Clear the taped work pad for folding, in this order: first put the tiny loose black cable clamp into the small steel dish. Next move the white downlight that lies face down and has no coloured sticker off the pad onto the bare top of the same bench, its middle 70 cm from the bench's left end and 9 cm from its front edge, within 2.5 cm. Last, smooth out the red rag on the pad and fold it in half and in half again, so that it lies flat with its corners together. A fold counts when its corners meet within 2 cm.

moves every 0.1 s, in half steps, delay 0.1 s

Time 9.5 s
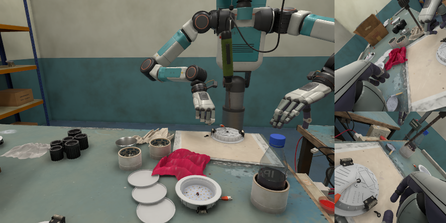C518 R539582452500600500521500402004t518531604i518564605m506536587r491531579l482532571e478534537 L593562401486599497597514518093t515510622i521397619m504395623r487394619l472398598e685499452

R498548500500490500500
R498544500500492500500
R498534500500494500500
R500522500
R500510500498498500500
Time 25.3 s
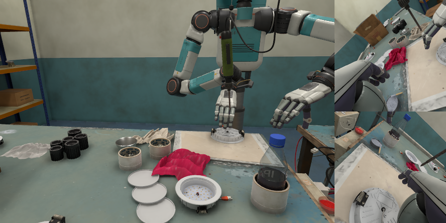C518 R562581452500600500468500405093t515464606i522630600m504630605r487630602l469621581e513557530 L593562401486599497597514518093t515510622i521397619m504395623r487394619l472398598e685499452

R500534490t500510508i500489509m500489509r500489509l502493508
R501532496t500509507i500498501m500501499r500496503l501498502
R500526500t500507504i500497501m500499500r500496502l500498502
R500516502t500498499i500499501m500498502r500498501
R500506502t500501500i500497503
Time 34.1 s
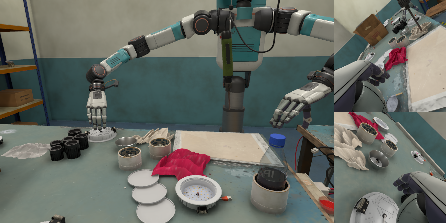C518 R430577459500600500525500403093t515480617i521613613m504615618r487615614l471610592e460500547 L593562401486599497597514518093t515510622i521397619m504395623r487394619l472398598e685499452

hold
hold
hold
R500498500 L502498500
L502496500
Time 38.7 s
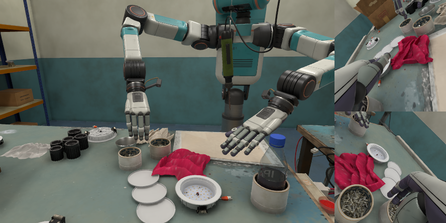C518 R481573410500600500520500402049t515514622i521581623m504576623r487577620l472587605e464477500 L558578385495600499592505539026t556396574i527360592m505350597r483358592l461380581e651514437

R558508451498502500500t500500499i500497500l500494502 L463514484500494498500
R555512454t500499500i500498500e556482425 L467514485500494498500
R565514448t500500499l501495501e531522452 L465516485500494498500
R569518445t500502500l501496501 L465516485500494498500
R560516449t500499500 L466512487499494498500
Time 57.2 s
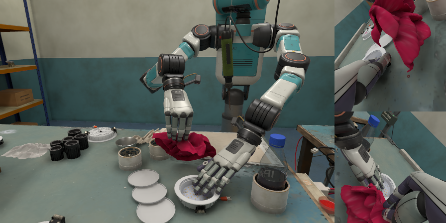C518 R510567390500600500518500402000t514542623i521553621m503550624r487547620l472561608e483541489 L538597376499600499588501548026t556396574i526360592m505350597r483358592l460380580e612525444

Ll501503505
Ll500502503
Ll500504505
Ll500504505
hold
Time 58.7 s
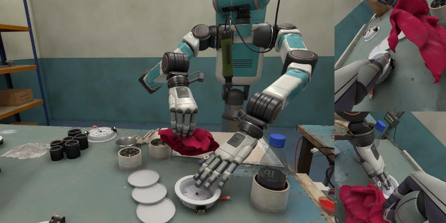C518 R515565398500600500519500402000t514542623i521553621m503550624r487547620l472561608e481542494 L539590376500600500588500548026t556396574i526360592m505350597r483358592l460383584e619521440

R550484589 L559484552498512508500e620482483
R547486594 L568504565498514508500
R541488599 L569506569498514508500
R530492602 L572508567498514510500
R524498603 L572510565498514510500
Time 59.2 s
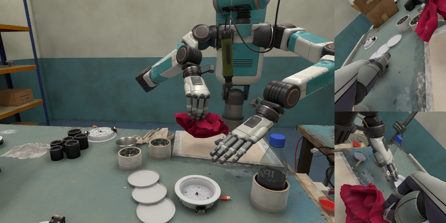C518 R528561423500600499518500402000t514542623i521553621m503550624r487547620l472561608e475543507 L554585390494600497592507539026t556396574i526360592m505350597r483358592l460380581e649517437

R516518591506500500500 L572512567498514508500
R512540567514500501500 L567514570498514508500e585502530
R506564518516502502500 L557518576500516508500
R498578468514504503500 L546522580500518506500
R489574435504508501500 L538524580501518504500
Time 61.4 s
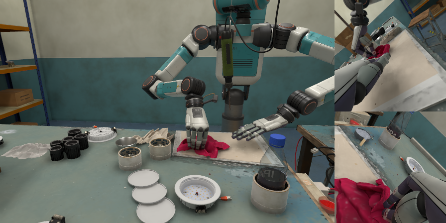C518 R528590421500600500505500400000t514542623i521553621m503550624r487547620l472561608e482554514 L583595433479598499597521508026t556396574i526360592m505350597r483358592l460380581e689522454

Rt502517493i500493498m501495498r500501500 L493500502
R500498500t501505496i500501500m500504500r500505500l500505500 L477500509
Rt501489499i500512502m499516500r499519501l500511500 L457498514
Rt500481500i500516503m501518500r500523500l500512500 L439498520
R500498500t500480500i500516501m501517499l500509500 L428498523
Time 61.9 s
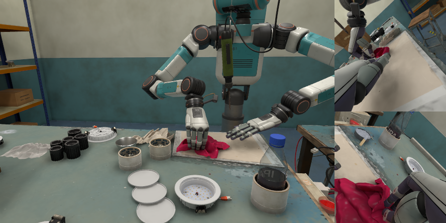C518 R528590420500600500505500400006t515538621i521560622m503559624r487559621l472568608e482554514 L577595435479598499597521508026t556396574i526360592m505350597r483358592l460380581e686524453

Rt500489500i500510500m501510499r501509499 L424498524
Ri500504500r500504499 L426504523
R500498502i500501499 L439516520
Rr500501500 L459526515
R501496502 L482532508
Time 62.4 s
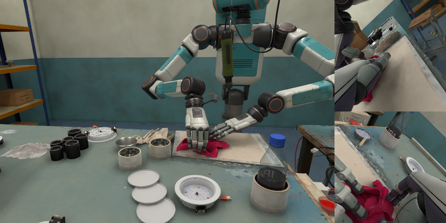C518 R528589420500600500505500400034t515523622i521572623m504572623r487573619l472575608e482554513 L558598441479598499598521508026t556396574i526360592m505350597r483358592l460380581e671535450

R498490500 L496530501
R487472493 L500516500
R478454490 L500504502
R474444489e479470486
R477450492e481472487
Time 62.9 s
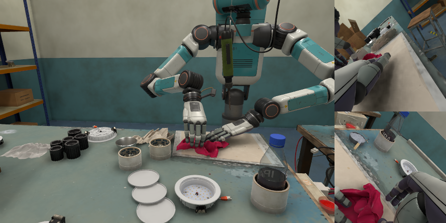C518 R525582419500600500505500400035t515523622i521572623m504572623r487573620l472575608e480551512 L557603441479598499597521508026t556396574i526360592m505350597r483358592l460380581e668538451

R490472498
R500494500
hold
R500500500
R500498500500498500500
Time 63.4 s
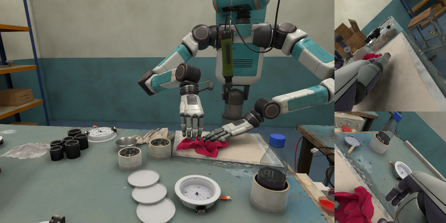C518 R523577418500600500505500400035t515523622i521572623m504572623r487573620l472575608e478548510 L557603441479598499597521508026t556396574i526360592m505350597r483358592l460380581e668538451

R501500502500488500500 L504500501500504500500
R501502502500480500500 L506502501500506500500
R501502502500474500500 L506502501500506500500
R503500503500468500500 L506502501500508500500
R503502505500466500500 L506500500500508500500m500501501
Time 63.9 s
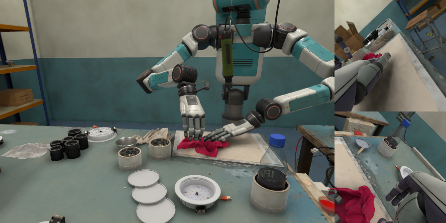C518 R524578419500600500522500402035t515523622i521572623m504572623r487573620l472575608e476546511 L558603442479598499598521504026t556396574i526360592m505350596r483358592l460380581e669536450

R503502505500468500500 L506500500500508498500
R501502502500468500500 L506500501500508498500e494474484
R503502503498468500500 L506500501500508500500
R503502503500470500500 L506500500500506500500
R503502505500472500500 L506500500500506498500m500501502
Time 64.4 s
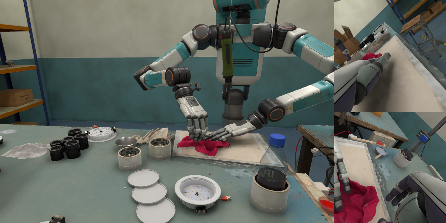C518 R524579419500600500551500414035t515523622i521572623m504572623r487573620l472575608e473541511 L560603441478598501598522497026t556396574i526360592m504350596r483358592l460380581e668530447

R501500504500476500500 L504498501500506500500
R501506502500484500500 L502498500500506500500
R506524501500492500500 L502500499
R509538504 Lm501501501
R505542505 L502500500m500501500
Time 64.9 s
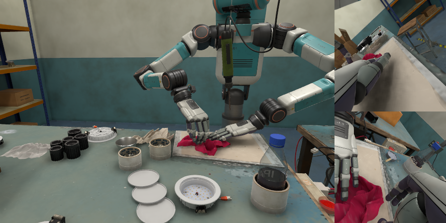C518 R525582420500600500564500423035t515523622i521572623m504572623r487573620l472575608e473541510 L560603441479598502597522492026t556396574i526360592m504350597r483358592l460380581e667528445

R501540502
R501534502 Lm500501500
R501524502 L507498506
L520498519
R498502501 L532498531
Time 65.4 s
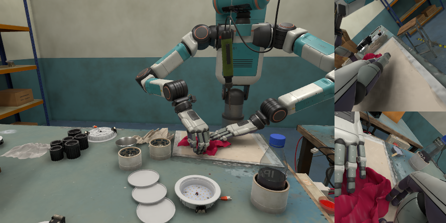C518 R526591421500600500564500423035t515523622i521572623m504572623r487573620l472575608e475544512 L562603442479598502597521492026t556396574i526360592m504350597r483358592l460380581e668527445

L539498533m500500499
L539496534
L539492534
L537484532
Rt499499501 L534476529
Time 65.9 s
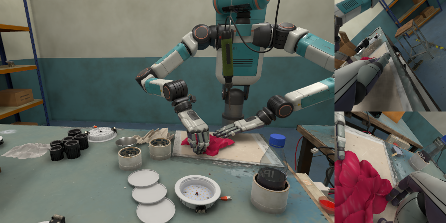C518 R526591421500600500564500423034t515523622i521572623m504573623r487573620l472575608e475544512 L572602451479598502597521492026t556396574i526360592m504349596r483358592l460380581e679528451

R500496500 L524474527500496498500
R500484500 L507480522500488498500
R500468500 L491488518501480496500
R504456501 L485488519501472494500
R512454503 L484486523500466494500
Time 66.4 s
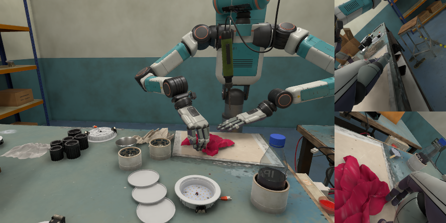C518 R526586421500600500564500423035t515522623i521572623m504573623r487573620l472575608e474543511 L575597457481598500598519504026t556396574i526360592m504349596r483358592l460380581e687532459

R520460503t500501499 L484486523500466494500
R525466506 L484488521499470496500
R524474504 L486490515500474498500
R518480502 L491492510500482498500
R510490502 L494494507499492498500
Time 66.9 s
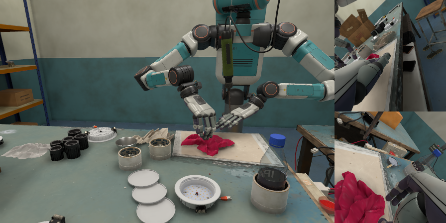C518 R531577421500600500564500423034t515523622i521572623m504573623r487573620l472575608e474541508 L572593462486599496594515532026t556396574i526360592m504349596r483358592l460380581e684547468

hold
L500500500
hold
R502498500
hold
R512504503 L487502501501492502500
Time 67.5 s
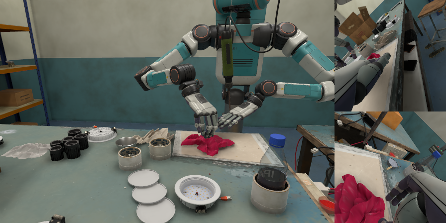C518 R532576422500600500564500423034t515523622i521572623m504573623r487573620l472575608e474541508 L571593463487599495593514533026t556396574i526360592m504349596r483358592l460380581e683549469

R525512506 L472506503503484503500
R539518510500502500500 L458508504503476505500e455542514
R545522509 L448508503501472504500
R539530508 L445508505503470505500
R527536507 L448510503503470505500
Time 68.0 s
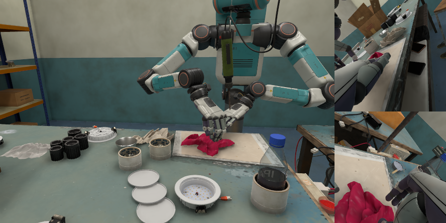C518 R541581423500600500563500422034t515523622i521572623m504573623r487573620l472575608e477545507 L561595463485599495584516551026t556396574i526360592m504349596r483358592l460380581e673557472

R514536503500502500500 L454518503501474504500
R506534501 L464526503501478504500
R502530500 L479530503
R500522500 L491532502500496502500
R500512500 L500522500
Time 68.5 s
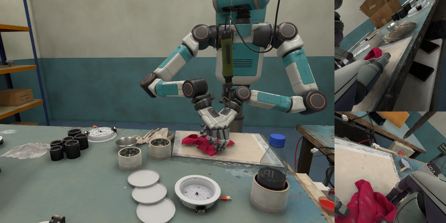C518 R544590424500600500562500422034t515523622i521572623m504573623r487573620l472575608e481550508 L551601464482598493573517567026t556396574i526360592m504349596r483358592l460380581e660568480

R500504502 L502508500
Rt500499501 Lr500501501
Rt501499501 Lm500502502
Lr499501501
Rt500502500i500499500m500497500r500496500l501498500 Lm500504504r499502502
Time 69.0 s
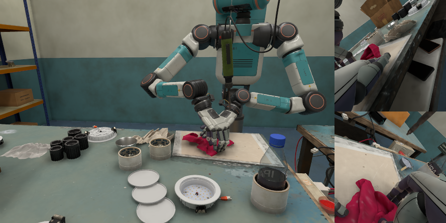C518 R544591424499600500562500422034t515523622i521572623m504573623r487573620l472575608e481550508 L551603464481598492572519567027t556396574i526360592m504348594r483357591l460380581e661569482

Rt500504500i500497500m500495500r500494500l501496500 Lm500505505
Rm500495500l500496500 Lm500505506r499503503
Rt500504500i500497500m500495500r500494500l500495500 Lm500505506
Rt500504500i500497500m500495500r500494500l500495500 Lm500505506
R500504502t500504500i500497500m500495500r500494500l500495500 L501504502503500497500m500505506
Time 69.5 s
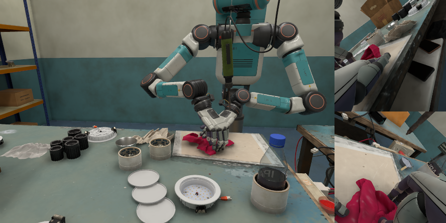C518 R543591424499600500562500422027t515526622i521569623m504566623r487566620l472569608e481550508 L551603464481598492572519566026t556396574i526360592m504349595r482359592l460380581e661569482

R500504500t500504500i500497500m500495500r500494500l500495500
R502504499t500505500i500497500m500495500r500494500l500495500 Lm501505507
Ri500497500m500495500r500494500l500495500 Lr500501502
Rt500501500i500496500m500495500r500494500l500495500 Lm501506507
R500506500i500496500m500495500r500494500l500495500 L502506500m501505506r500501502
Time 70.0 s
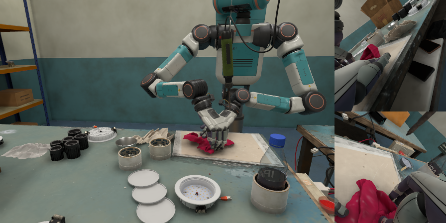C518 R544591424499600500562500422019t514527622i521564623m504558623r487557620l472561608e481550508 L551603464481598492572519567026t556396574i526360592m504349596r482359593l460380581e661569482

Ri500496500m500495500r500494500l500495499 Lm501506506
R500506502i500496500m500495500r500494500l500495499
Ri500495499m500494500 Lr500501500
Ri500495499m500494500l500499500 Lm500506507r500501501
Ri500495499
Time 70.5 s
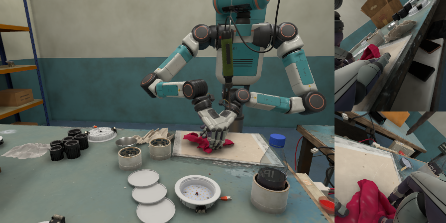C518 R544591424499600500562500422013t515526622i521557622m504551623r487548620l472554607e481550508 L551603464481598492572519567026t556396574i526360592m505350596r482359593l460380581e661569482

Ri500495499 Lr500501501
Ri500495499l500499500
Ri500495499l500496499 Lm500507508
Rt501508499i500499500m500499499
Rt501514497i499497499m501497498
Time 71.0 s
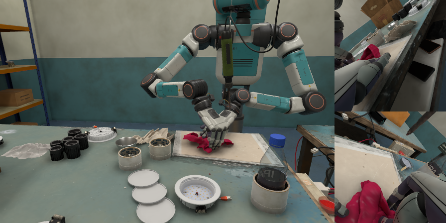C518 R544591424499600500562500422007t515527622i521550620m504547623r487548620l472551606e481550508 L551603464481598492572520567026t556396574i526360592m505350596r482359593l460380581e661569482

Rt502520495i499495498m501496498
Rt502519494i499493497m501496498
Lm500507508
Rm500496498 Lm500508508
R500504500500500498500
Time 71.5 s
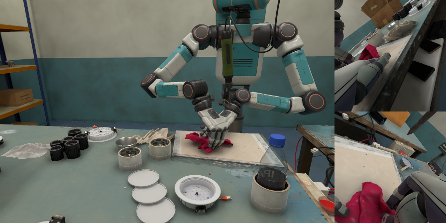C518 R544591424499600500563500422000t515534621i520548619m505547623r487548620l472550606e481550508 L551603464481598492572520567026t556396574i526360592m504350596r483359593l460380581e661569482

Lr500500501
hold
R500504500 Lm501508509r500499500
hold
Lr500499499
hold
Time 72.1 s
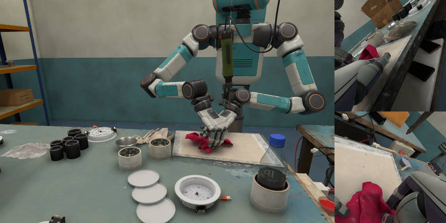C518 R544591424500600500562500422000t515534621i520548619m504547623r487548620l472550606e481550508 L551603464481598492572520567026t556396574i526360592m504350597r482358593l460380581e661569482

hold
R495484505493500494500
R489466510484500488500
R482458516478500482500 Lm501508509r500501500
R476462523476500480500
R468472527476500480500
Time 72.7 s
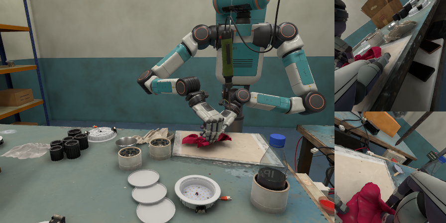C518 R541584426510599488562484423000t515535621i520549619m504547623r487548620l472550606e476547515 L551603464481598492572520567026t556396574i526360592m504350597r482359593l460380581e661569482

R465484532476500480500
R465494534474498479500 Lr500500501
R465502532476498482500
R471510524481500485500 Lr500499500
R482518514486502488500e488472516 Lm501509509
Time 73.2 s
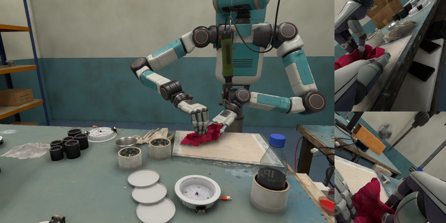C518 R532582435529589465556455431000t515535621i520549619m504547623r487548620l472550606e464530535 L551603464481598492572520567026t556396574i526360592m504350597r482359593l460380581e661569482

R485520509488502489500e511520532
R487524509488500491500e535562550
R491528510488500491500e552580556 Lr500500499
R494522507491500494500e546562540
R498512501e523528516
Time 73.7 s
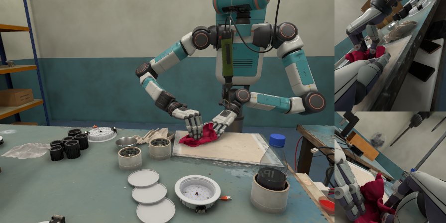C518 R529587437536583456551444435000t515535621i520549619m504547623r487548620l472550606e470540544 L551603464481598492572520567026t556396574i526360592m505350597r482358592l460380581e661569482

R498502500498500500500e506504501
hold
Lm500508509
hold
hold
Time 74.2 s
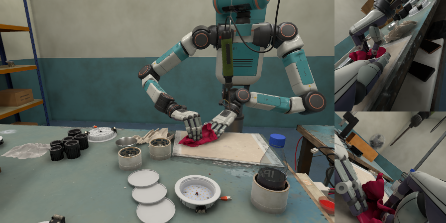C518 R529588437536582455551443436000t515535621i520549619m504547623r487548620l472550606e473544546 L551602464481598492572520567026t556396574i526360592m505350597r482358592l460380581e661569482

hold
R500500500
hold
R500500500
R502502499
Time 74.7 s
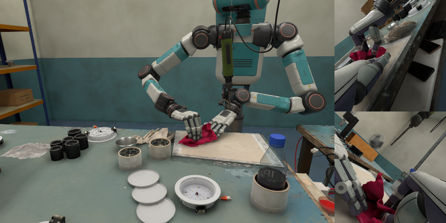C518 R529588437536582455551443436000t515535621i520549619m504547623r487548620l472550606e473544547 L551603464481598492572520567026t556396574i526360592m504350597r482358592l460380581e661569482

R502506499
R500510498 L505504503
L516492510503504495500e511492488
L533482516503508495500e531484485
R500500502 L554478522501516496500e559472488
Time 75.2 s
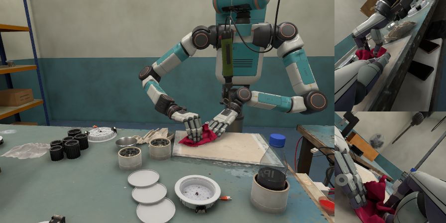C518 R529589436536582455551443436000t515535621i520549619m504547623r487548620l472550606e474545546 L553601465482598492573519565024t556396574i526360592m505353601r482358592l460380581e662568482

L573478514497522497500m500503502e582456485
L581478491494528499500m500497497e595436474
L576478468492532500500m500493493e593420466
L560482451494532500500m500493493e574414459
L540486440496532501500
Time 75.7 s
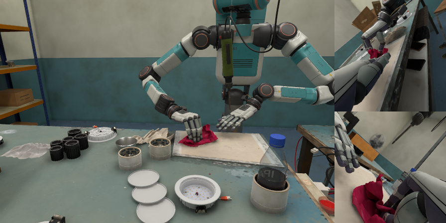C518 R529589436536582455551443436000t515535621i520549619m504547623r487548620l472550606e474545546 L572595463481598492587521545025t556396574i526360592m505353600r482358592l460380581e684554476

L517492426497534503500
L495496420499532504500m500499498
L478496431501530504500
L462500455500526506500m499500500
L443508498499514506500
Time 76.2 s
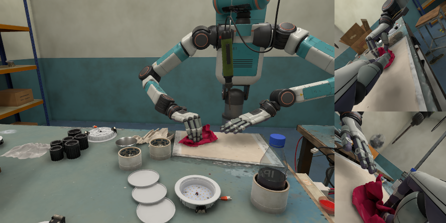C518 R529589437536582455551443436000t515535621i520549619m504547623r487548620l472550606e474545547 L572594444476597496596525516026t556396574i526360592m505350596r482358592l460380581e687533459

L436520533499504504500
L448532543
L464542530500498502500
L479542519
R500500500 L488532514
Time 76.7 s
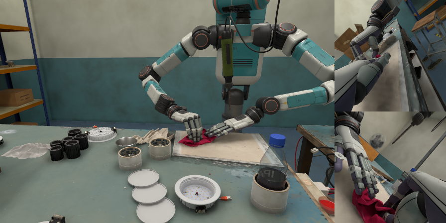C518 R529589436536582455551443436000t515535621i520549619m504547623r487548620l472550606e474545546 L559602451473596496595527513026t556396574i526360592m504350597r482358592l460380581e675542458

L494516507
Lm501500500
hold
hold
R500498500502500500500t501512496i500495498m500497498r500501500l501499500 Lm501502502
R500496502503500503500t501505498i501503501m500505500r499508501l499506501 Lr500501500
